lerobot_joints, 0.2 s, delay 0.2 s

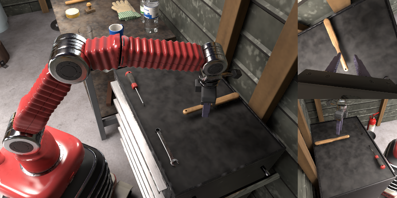R joints 62 31 70 7 72 12, 370 -580 75, 17 -5 -98, -96 -25 -15, 52. Camera -273 -611 806, 61 26 -75, 38 -92 0
{"j1.pos": 61.7, "j2.pos": 31.0, "j3.pos": 69.8, "j4.pos": 7.5, "j5.pos": 71.9, "j6.pos": 12.3, "grip.pos": 41}

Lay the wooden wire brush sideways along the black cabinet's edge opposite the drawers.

{"j1.pos": 60.4, "j2.pos": 42.2, "j3.pos": 51.7, "j4.pos": 11.8, "j5.pos": 79.7, "j6.pos": -3.6, "grip.pos": 41}
